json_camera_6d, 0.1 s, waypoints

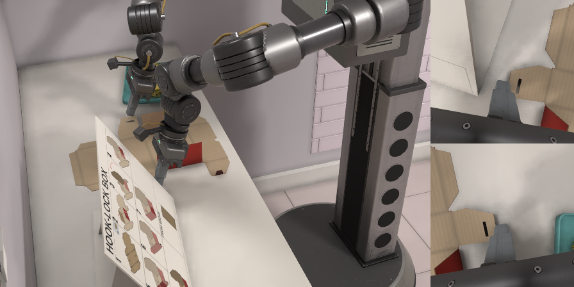R -240 -93 1801, -32 80 51, -30 -59 75, 0. L -138 91 1532, -28 87 41, -30 -49 82, 0. Base. Camera 991, -3 -82 -58
{"right": {"position": [-0.240, -0.093, 1.801], "rotation": [-0.899, -0.083, -0.430, -0.303, -0.590, 0.748], "gripper": 0.000}, "left": {"position": [-0.138, 0.091, 1.532], "rotation": [-0.910, -0.104, -0.401, -0.304, -0.490, 0.817], "gripper": 0.000}, "base": [0.000, 0.000, 0.000]}

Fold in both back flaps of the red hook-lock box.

{"right": {"position": [-0.237, -0.105, 1.776], "rotation": [-0.913, -0.106, -0.394, -0.299, -0.483, 0.823], "gripper": 0.000}, "left": {"position": [-0.143, 0.065, 1.529], "rotation": [-0.896, -0.080, -0.436, -0.308, -0.597, 0.741], "gripper": 0.000}, "base": [0.000, 0.000, 0.001]}
